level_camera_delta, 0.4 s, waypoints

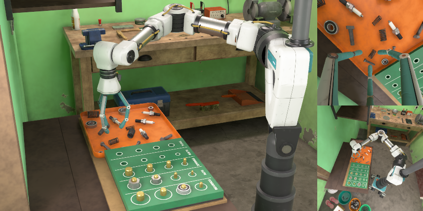R -182 742 1440, 1 100 -1, 65 -1 -76, 57, tips 0 -35 199, 30 17 199, -30 17 199. Base. Camera 825, 0 41 91, 100 1 0

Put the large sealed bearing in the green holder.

R403528636501487502501t500500500i500500500m500500500 B500500500
